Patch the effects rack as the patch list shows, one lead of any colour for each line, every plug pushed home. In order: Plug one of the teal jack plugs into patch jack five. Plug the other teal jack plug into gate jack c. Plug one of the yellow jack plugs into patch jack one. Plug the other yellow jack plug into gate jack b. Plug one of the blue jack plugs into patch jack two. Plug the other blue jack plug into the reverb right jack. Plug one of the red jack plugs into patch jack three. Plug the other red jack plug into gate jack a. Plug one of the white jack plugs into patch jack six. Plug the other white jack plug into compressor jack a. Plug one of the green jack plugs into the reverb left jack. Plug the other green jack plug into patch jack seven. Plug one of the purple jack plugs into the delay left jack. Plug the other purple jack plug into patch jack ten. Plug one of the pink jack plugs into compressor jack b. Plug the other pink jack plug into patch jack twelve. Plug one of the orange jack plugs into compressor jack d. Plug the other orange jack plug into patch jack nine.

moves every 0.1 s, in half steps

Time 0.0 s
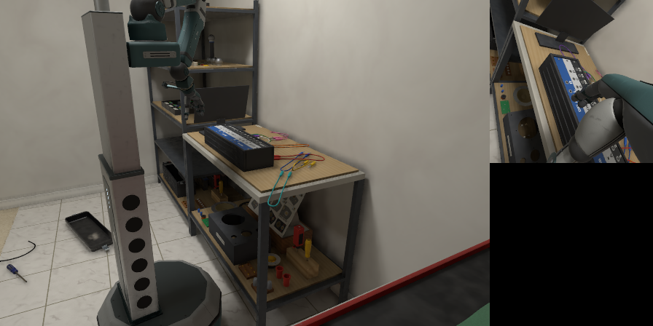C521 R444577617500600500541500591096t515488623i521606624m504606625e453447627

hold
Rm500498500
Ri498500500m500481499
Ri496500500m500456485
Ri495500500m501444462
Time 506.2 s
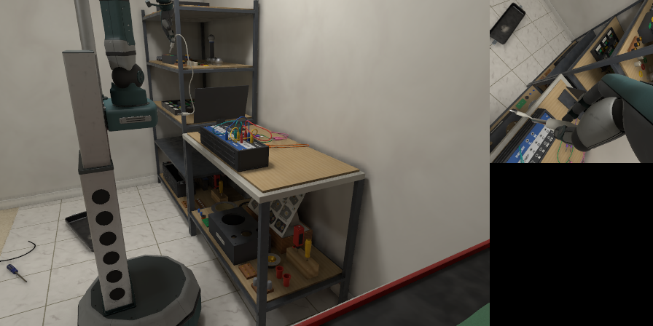C521 R418496653536591478466535587001t519536624i517558625m506545563e391443555

hold
hold
hold
hold
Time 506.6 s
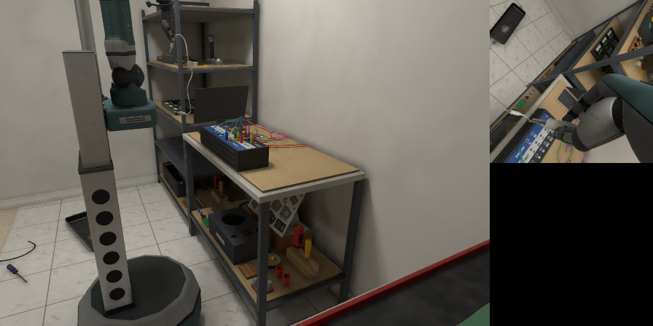C521 R418496653536591478466535587001t519536624i517558625m506545563e391443555

hold
hold
hold
Rt500521491
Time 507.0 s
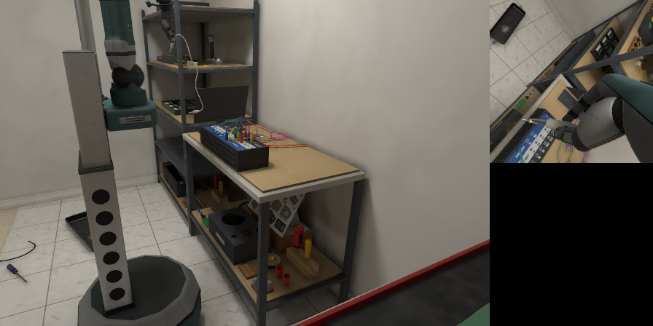C521 R418496653536591478466535587001t519536624i517558625m506545563e391443555

hold
hold
hold
hold
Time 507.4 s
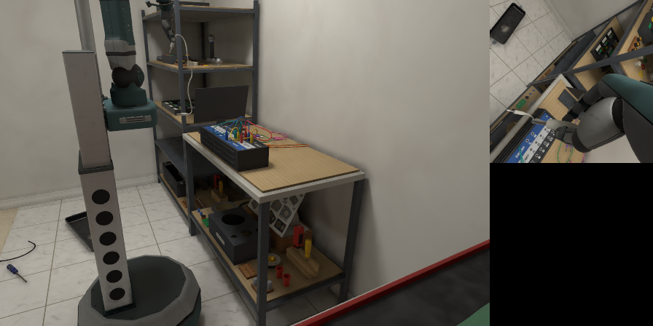C521 R418496653536591478466535587001t518536624i517558625m506545563e391443555

hold
hold
hold
hold
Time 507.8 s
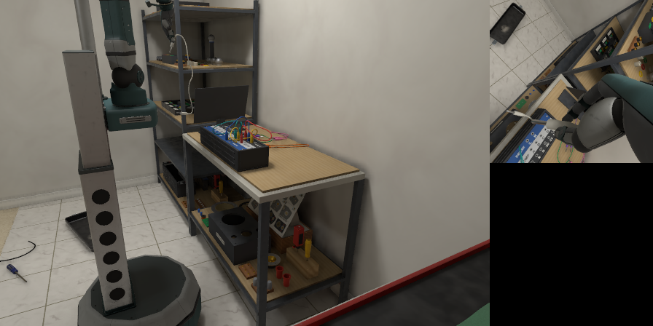C521 R418496653536591478466535587001t518536624i517558625m506545563e391443555

hold
hold
hold
hold
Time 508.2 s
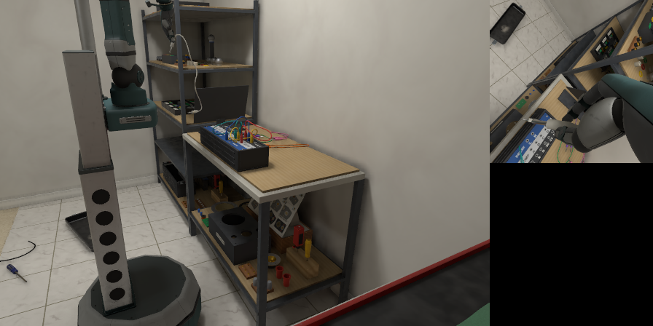C521 R418496653536591478466535587001t518536624i517558625m506545563e391443555

hold
hold
hold
hold
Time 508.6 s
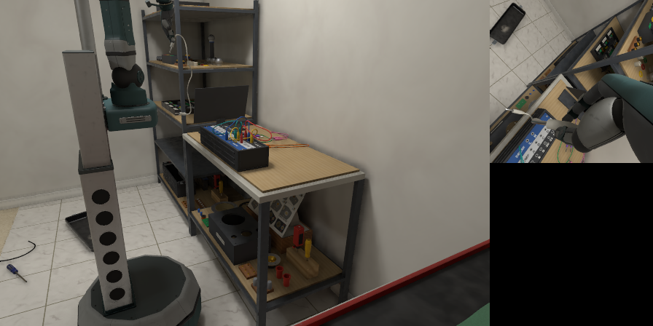C521 R418496653536591478466535587001t518536624i517558625m506545563e391443555

hold
hold
hold
Rt500521492i503477489
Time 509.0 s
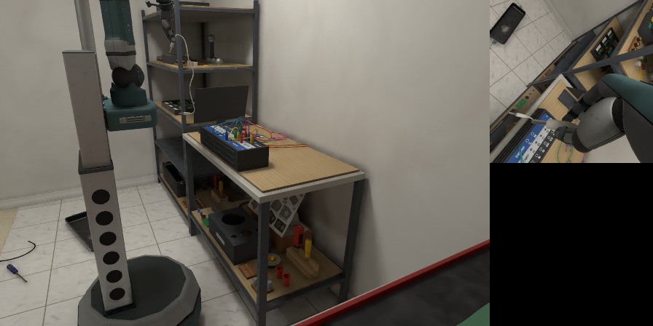C521 R418496653536591478466535587001t518536624i517558625m506545563e391443555

hold
hold
hold
hold
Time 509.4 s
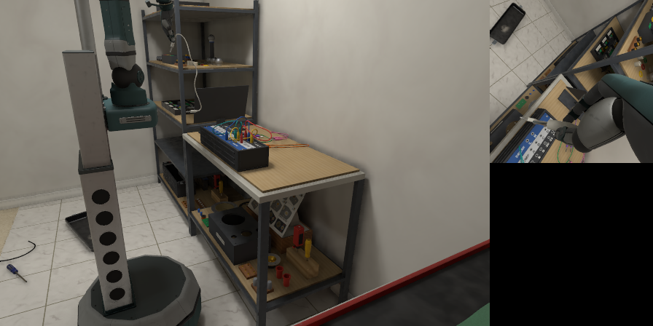C521 R418496653536591478466535587001t517535624i516557625m506545563e391443555

hold
hold
hold
hold
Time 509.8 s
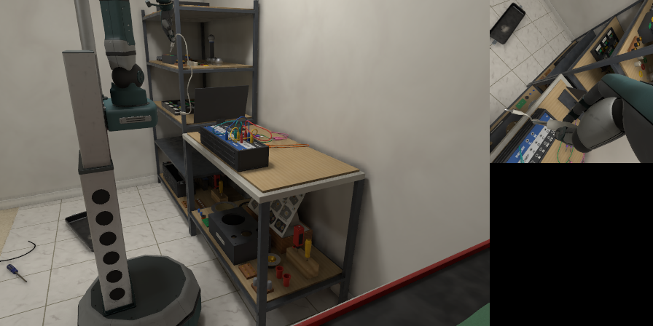C521 R418496653536591478466535587001t517535624i516557625m506545563e391443555

hold
hold
hold
hold
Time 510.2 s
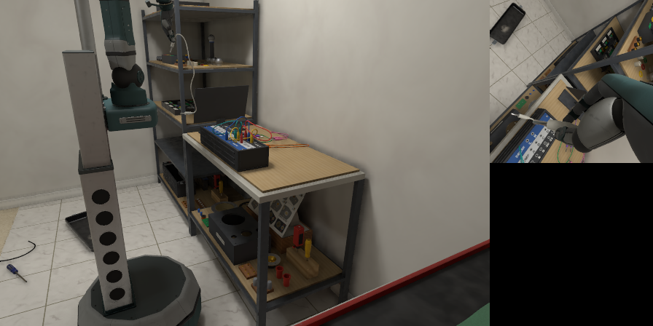C521 R418496653536591478466535587001t517535624i516557625m506545563e391443555

Rt499522492
hold
hold
hold
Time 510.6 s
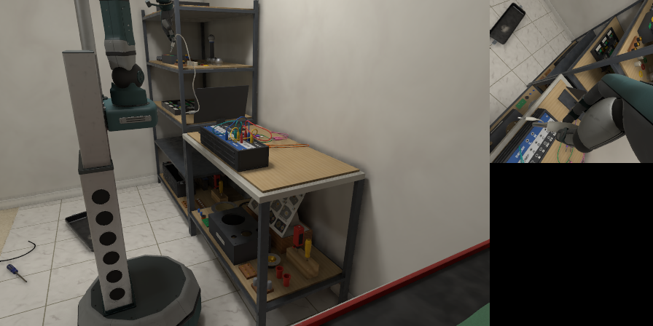C521 R418496653536591478466535587001t514535624i516557625m506545563e391443555

hold
hold
Rt503523491i504478490
hold
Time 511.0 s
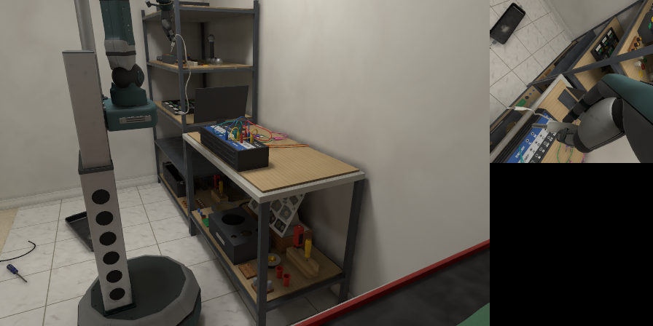C521 R418496653536591478466535587001t514535624i517557625m506545563e391443555

hold
hold
hold
Rt505522491
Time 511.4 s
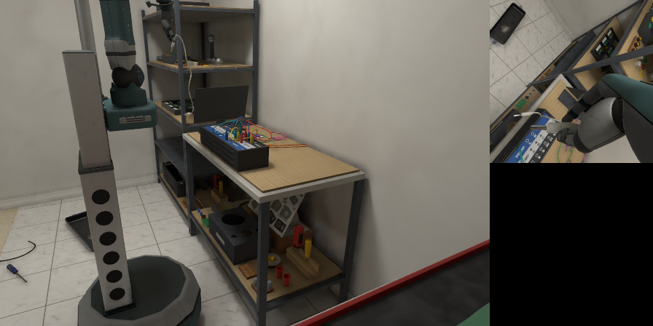C521 R418496653536591478466535587001t513535624i518557625m506545563e391443555

hold
hold
hold
hold
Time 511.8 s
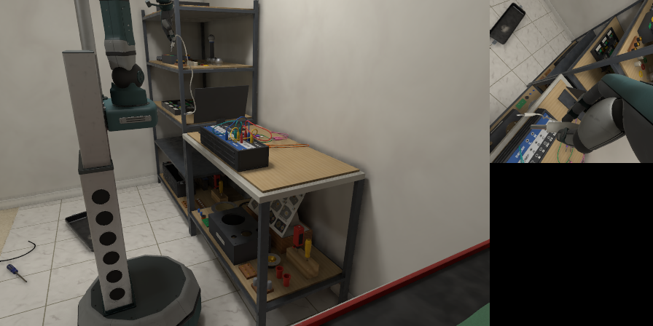C521 R418496653536591478466535587001t514535624i518557625m506545563e391443555

hold
hold
Rt506522491
hold
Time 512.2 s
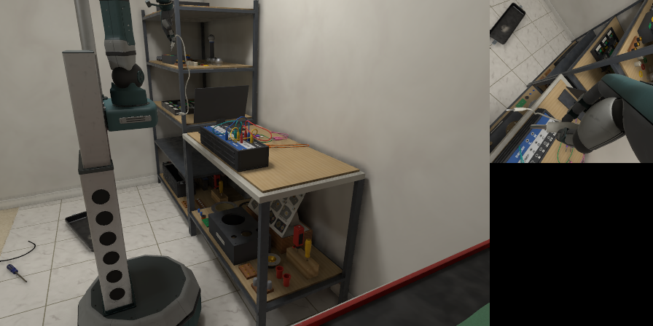C521 R418496653536591478466535587001t514535624i518557625m506545563e391443555

hold
R499534496
R497568493
R496588489502500498500
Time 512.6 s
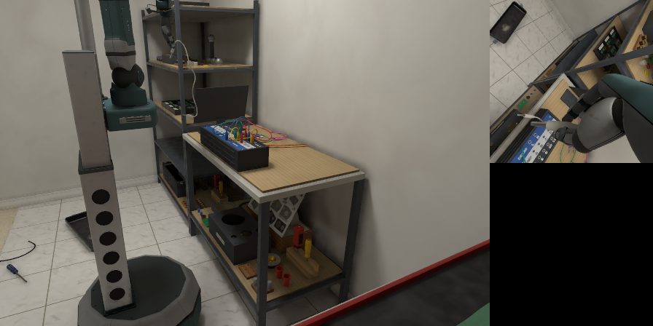C521 R418505652536591478466535587001t517535624i518557625m506545563e391443554

R496590489
R496594489504500499500
R500598490504500499500
R504602491507502497500
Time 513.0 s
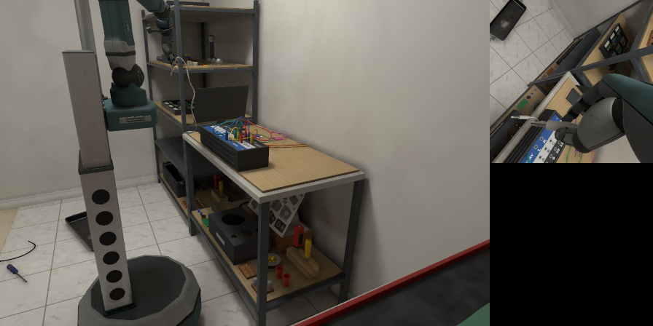C521 R418524650537591481467533588001t517535624i518557625m506545563e390443553

R510604490511504498500
R518606492513506497500
R526604495515508495500
R539598498518512494500
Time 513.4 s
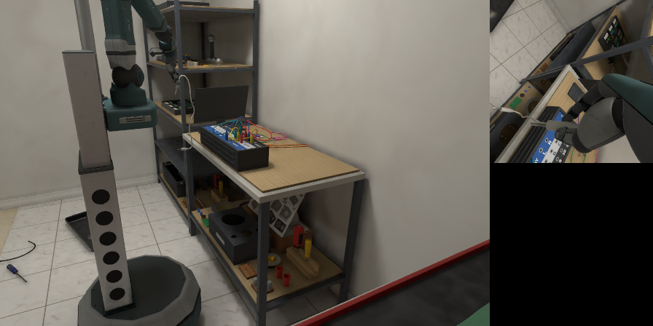C521 R422546649539591487472525593001t517535624i518557625m506545563e391443558

R551588501520514492500
R571572503522520490500
R587556504525524489500
R601544507525524487500
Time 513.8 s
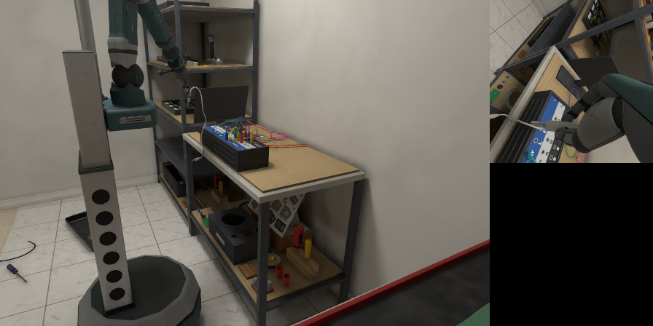C521 R437560650543590496487511598001t517535624i518557625m506545563e396443569

R605538508525524487500
R609534509521524486500
R611532507519524488500
R611530505515522489500
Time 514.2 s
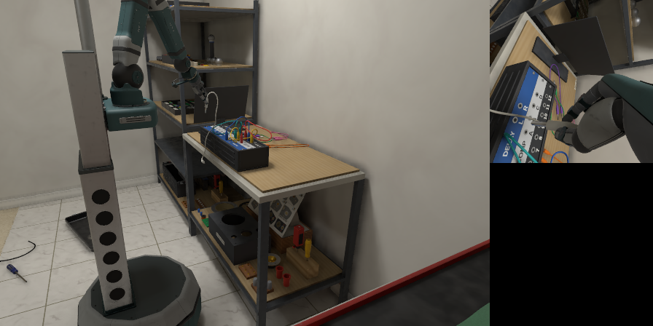C521 R458568652549587501504497600001t517535624i518557625m506545563e406446582

R610528503512520490500
R608526501508520491500
R607526498506518493500
R602530493503518495500
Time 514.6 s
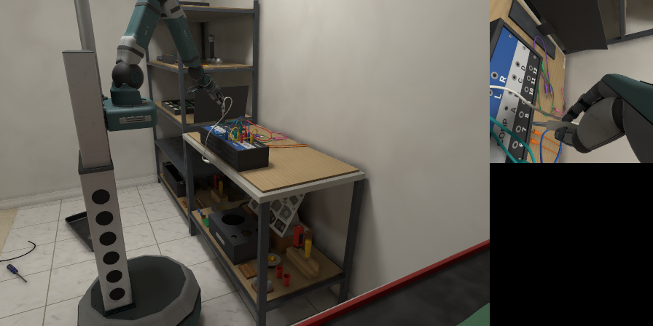C521 R479573653553585498516492598001t517535624i518557625m506545563e418452591

R594536490503516497500
R572550491502512498500
R550560494500508498500
R529566498
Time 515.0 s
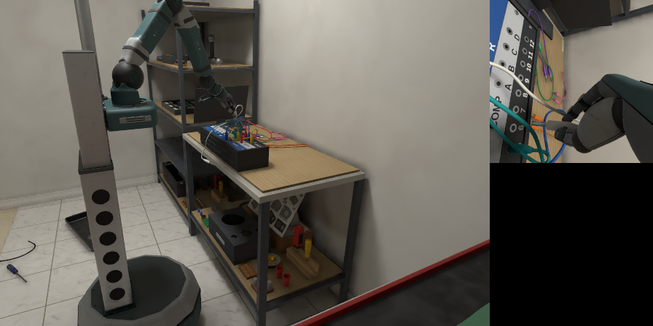C521 R492584652554584495524491597001t517535624i518557625m506545563e430460597

R516560501500502500500
R508536502
R502514500
hold
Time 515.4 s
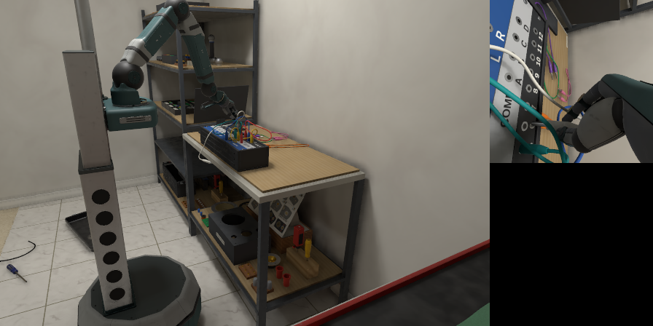C521 R493591652554584494525491597001t517535624i518557625m506545563e435466602

hold
hold
R502512500495492493500
R502522500491486486500
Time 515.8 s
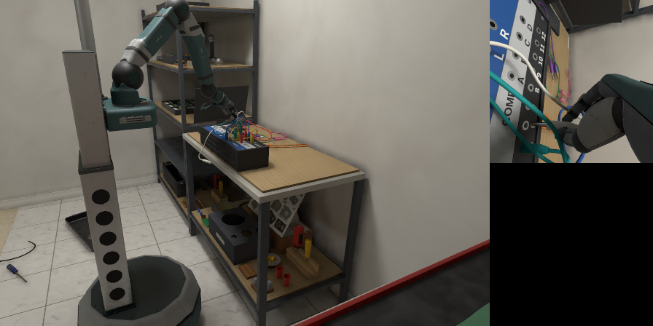C521 R494592652556582494521492597001t517535624i518557625m506545563e436467602

R502526500492488488500t500523491
R500520500
R500514500
R500514500
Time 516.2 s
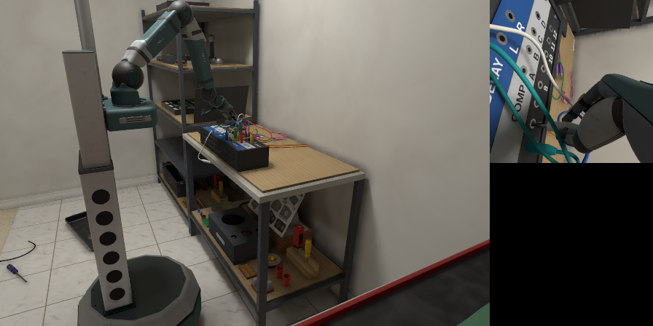C521 R494596652560580495517494598001t515535624i518557625m506545563e438470605

R500510500
hold
hold
hold
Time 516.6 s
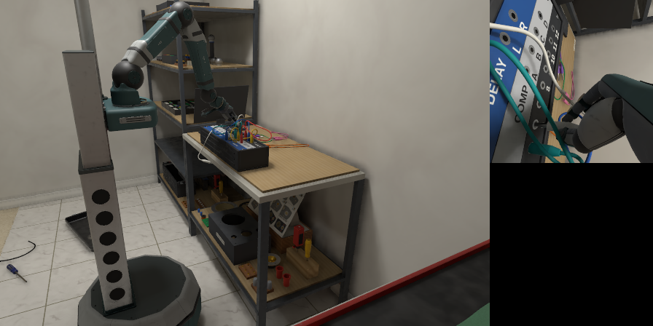C521 R494597652560580495517494598001t515535624i518557625m506545563e439471605

hold
hold
R501500496498500500500
hold
hold
